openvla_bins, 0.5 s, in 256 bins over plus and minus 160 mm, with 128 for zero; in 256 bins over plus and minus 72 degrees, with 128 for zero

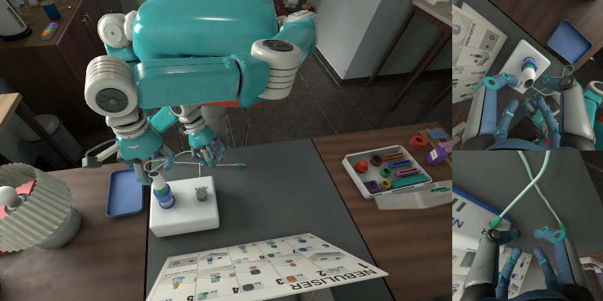R -43 34 741, 35 80 49, 94 -32 -14, 33, tips 0 -23 123, 23 0 123, 0 23 123, -23 0 123. L -166 36 505, 2 62 79, -100 3 0, 50, tips 0 32 123, 32 0 123, 0 -31 123, -32 0 123. Base. Camera 696, 0 -61 -80

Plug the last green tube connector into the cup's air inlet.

139 124 137 152 157 133 67 128 128 128 128 128 128 128 128 128 128 128 128 128 128 128 128 128 128 100 128 128 128 128 128 128 128 128 128 128 128 128 128 128 128
